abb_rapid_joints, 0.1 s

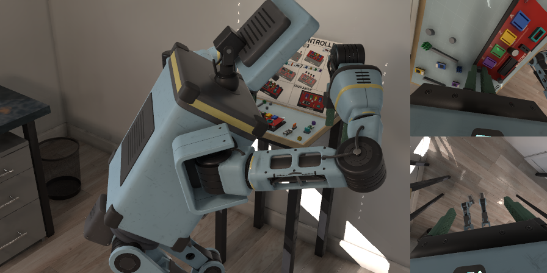R joints 134 31 -65 109 -67 115 -95, 411 -132 1102, 0 0 -100, 0 -100 0, 110. L joints -30 75 63 112 84 -94 -17, 335 561 854, 0 0 -100, -45 -89 0, 11. Torso joints 356. Base. Camera -87 -1296 1757, 11 87 -48, 99 -12 0
T_ROB_R: MoveAbsJ [134.3,31.4,-65.5,108.6,-66.9,115.1,-95.0], vmax, fine, tool0;
T_ROB_R: g_MoveTo 110.0;
T_ROB_L: MoveAbsJ [-30.4,75.2,62.9,112.4,84.0,-93.5,-17.4], vmax, fine, tool0;
T_ROB_L: g_MoveTo 11.0;
Set_torso [355.8];
Set_base [0.0,0.0,0.0];

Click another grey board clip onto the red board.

T_ROB_R: MoveAbsJ [134.3,31.3,-65.5,108.5,-67.0,115.1,-95.0], vmax, fine, tool0;
T_ROB_L: MoveAbsJ [-30.6,75.2,62.1,112.2,83.7,-92.6,-17.5], vmax, fine, tool0;
T_ROB_L: g_MoveTo 6.9;
Set_base [-0.1,0.0,0.0];
